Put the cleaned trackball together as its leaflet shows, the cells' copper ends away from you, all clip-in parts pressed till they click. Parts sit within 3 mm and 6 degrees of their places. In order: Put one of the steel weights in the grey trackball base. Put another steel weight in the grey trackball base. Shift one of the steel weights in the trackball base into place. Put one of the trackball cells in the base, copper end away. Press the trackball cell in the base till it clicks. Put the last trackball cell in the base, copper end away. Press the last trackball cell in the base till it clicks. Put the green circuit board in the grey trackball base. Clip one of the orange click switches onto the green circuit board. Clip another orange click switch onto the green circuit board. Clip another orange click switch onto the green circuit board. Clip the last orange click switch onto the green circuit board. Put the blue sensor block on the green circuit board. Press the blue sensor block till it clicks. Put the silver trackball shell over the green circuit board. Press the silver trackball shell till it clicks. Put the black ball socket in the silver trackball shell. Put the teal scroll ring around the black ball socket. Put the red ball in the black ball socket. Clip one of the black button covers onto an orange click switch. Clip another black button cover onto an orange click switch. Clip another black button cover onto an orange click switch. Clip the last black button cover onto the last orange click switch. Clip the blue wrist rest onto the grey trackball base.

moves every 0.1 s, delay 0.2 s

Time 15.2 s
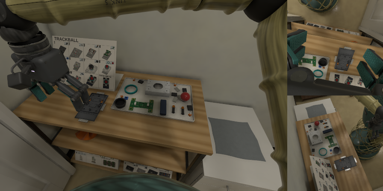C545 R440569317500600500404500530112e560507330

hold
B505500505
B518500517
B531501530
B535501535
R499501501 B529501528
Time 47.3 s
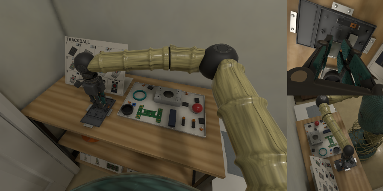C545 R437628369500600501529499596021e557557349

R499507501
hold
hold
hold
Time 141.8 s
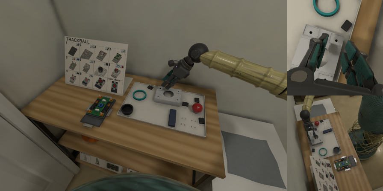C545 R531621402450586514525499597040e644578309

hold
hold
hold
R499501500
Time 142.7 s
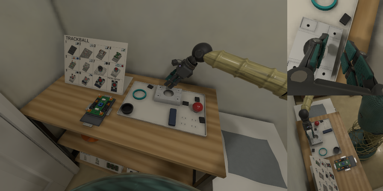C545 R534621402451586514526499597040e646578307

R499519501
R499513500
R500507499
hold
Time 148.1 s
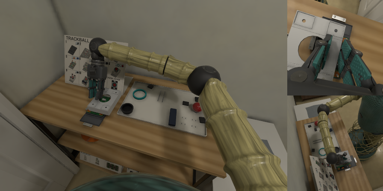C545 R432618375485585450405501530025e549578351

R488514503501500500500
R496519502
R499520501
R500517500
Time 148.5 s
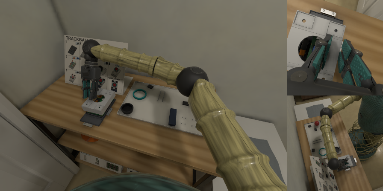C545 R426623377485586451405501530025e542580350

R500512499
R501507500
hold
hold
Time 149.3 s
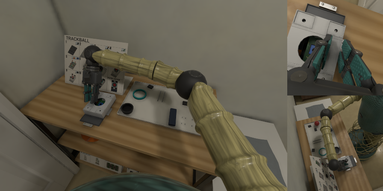C545 R426628376485585450405501531025e542583350

R500500500500500500500
hold
hold
hold
R500500500500500500511
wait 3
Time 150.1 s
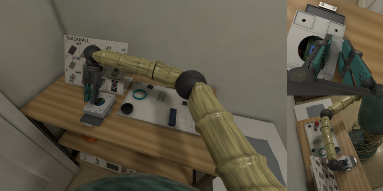C545 R425628376485585450405501531028e542583350

R500499500
R500494500
R501490500502500499538
R505490499507500498500
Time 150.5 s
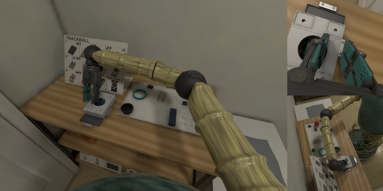C545 R426627376485585450405501531036e542583350

R508493498512500497500
R510497498515500496500
R511501499516500495500
R511502499517499495500
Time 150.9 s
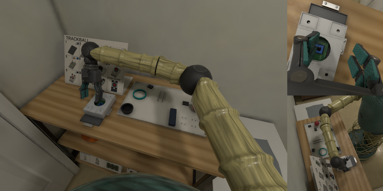C545 R428624376489593464405501531074e546575351

R511502498517499495500
R512502498516500495500
R511504498515500495500
R509507498512500496500
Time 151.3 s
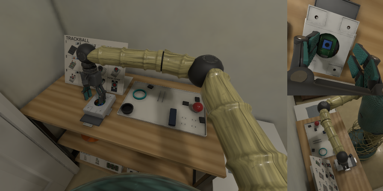C545 R433625375495599485405500530074e551567350

R507511498508500497500
R504512499
R501513500
R500515500500500500500
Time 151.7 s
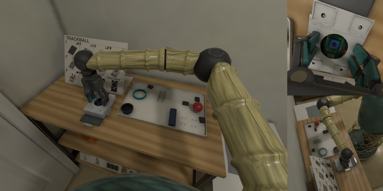C545 R436629375501600500405501530074e554561350

R500518500
R500518500
R500515500
R500508500
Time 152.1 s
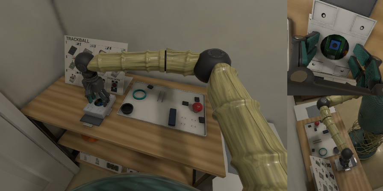C545 R436630375500600501405500530078e554561350

R500502500
R500502500
hold
hold
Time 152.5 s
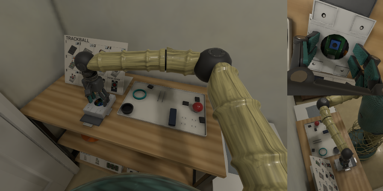C545 R436629375500600500405500530074e554561350

R500500500
R500496500
R502491500
R507486498
R519485496
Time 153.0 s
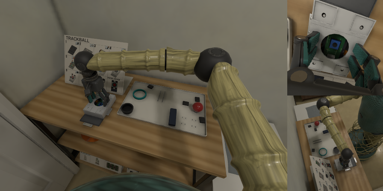C545 R436629375501600500405500530074e554560349

R531487494500500500504
R542492492
R546497490
R547500491
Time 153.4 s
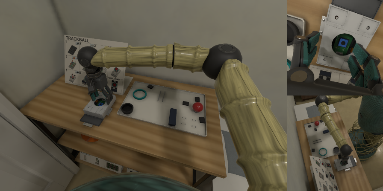C545 R446622373500600501405500530074e567556348

R545501491
R539503492
R531506494
R520508496
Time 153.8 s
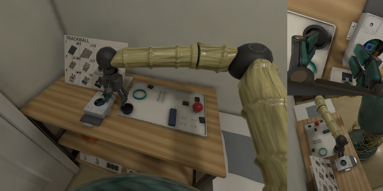C545 R464622369500600501405500530078e582555345

R510509497
R504505499
R501502500
hold
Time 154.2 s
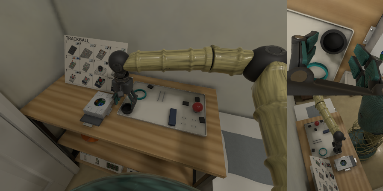C545 R473625367500600501405500530078e591556342

hold
R500509500
R501517500
R501519500
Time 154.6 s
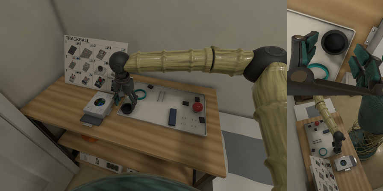C545 R474627367501600500405500530078e591557342

R501514500
R500508499
hold
hold
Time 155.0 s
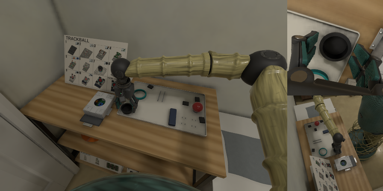C545 R474633367501600500405500530078e591559343

R500499500500500500481
hold
R500500500
hold
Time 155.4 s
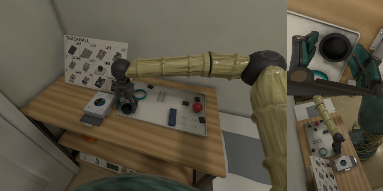C545 R474633367501600500405500530066e591560343

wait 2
R500493500
R499483500
R496470500
R491463502
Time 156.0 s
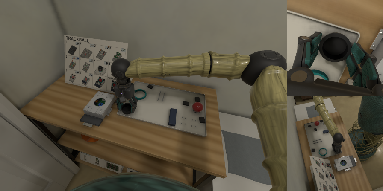C545 R474632367501600500405500530066e591559342

R479466504
R467474507
R456487508
R451495509
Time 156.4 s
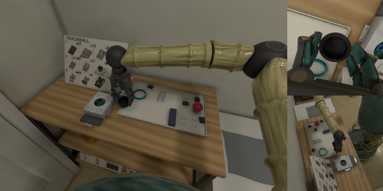C545 R470618368500600500405500530066e587551343

R450501510
R452504510
R460510507
R471516505
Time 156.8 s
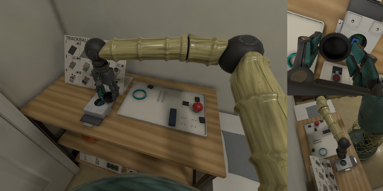C545 R447615372501600500405501530066e562550347

R484516504
R494513502
R499508500
hold
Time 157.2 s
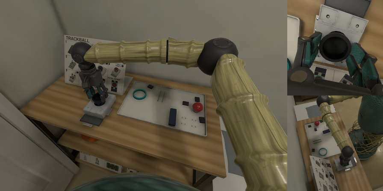C545 R437621375501600500405501530066e553553348

hold
hold
R501507500
R502514500
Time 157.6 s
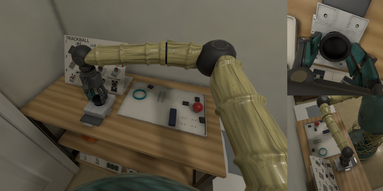C545 R436623375501600500405500530066e554554349

R501516500
R500513500
R500508500
hold
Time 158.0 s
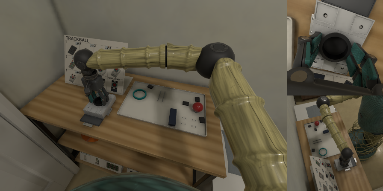C545 R437628375501600500405500530066e554557349

hold
R500500500
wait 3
R500500500500500500510
R500500500500500500505
hold
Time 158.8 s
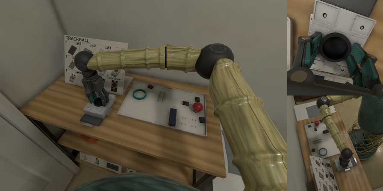C545 R437629375501600500405500530066e554557349

hold
R500498500
R500492500
R504488501
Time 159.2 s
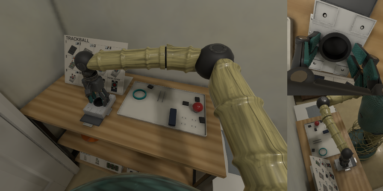C545 R437629375501600500405500530071e554557349

R514488505
R526490511500500500523
R537493516
R544496519
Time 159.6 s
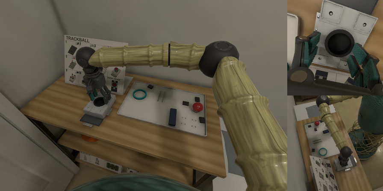C545 R441624376501600501405500530071e556555349

R548498520
R549499521
R548500520
R548501520500500499500
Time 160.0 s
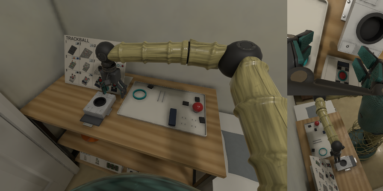C545 R460623384500600501405500530094e572554347

R547503519
R544505518
R536510515
R526514511
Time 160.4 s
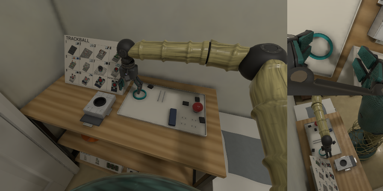C545 R480624392501600501405501530094e588554343

R514515506
R505511503e504510500
R501505501e500506501
hold
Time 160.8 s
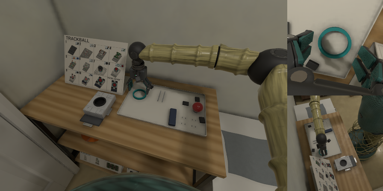C545 R490630396501600500405501530094e596559341

R500500499
hold
hold
hold
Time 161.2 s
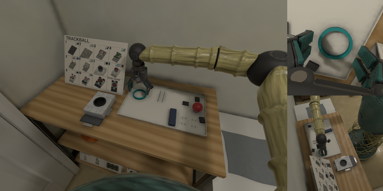C545 R490630396501600500405501530094e596559341

R500508501
R500517501
R500519501
R500514500
R500507500
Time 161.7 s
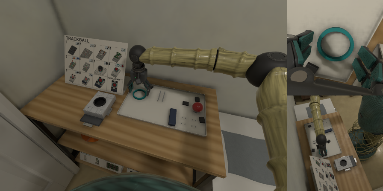C545 R490634397501600500405501530094e596561341

hold
R499500500
R499500499500500500480
hold
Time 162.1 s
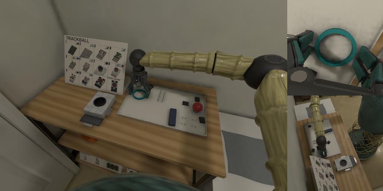C545 R490638397501600500405501530094e596563341

hold
hold
hold
hold
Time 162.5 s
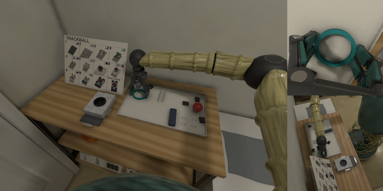C545 R490638397501600500405501530082e596563341

R500491500500500500504
R499480500
R493467497
R486460493
R473464488
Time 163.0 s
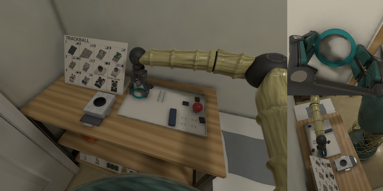C545 R490632397501600501405501530082e595558341

R462473484
R453486481
R449495479
R448500477
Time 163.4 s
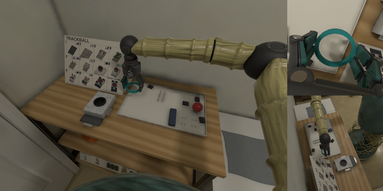C545 R477618391501600501405501530082e584551343

R449499478
R448501478
R450503478
R457509481
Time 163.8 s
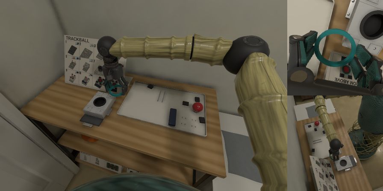C545 R455618382502600500405501530082e566549347

R466514485
R480516491
R491514497
R498508499
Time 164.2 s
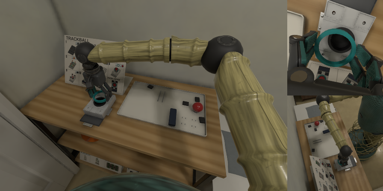C545 R439621375502600500405501530082e555551348

hold
hold
hold
R500504500
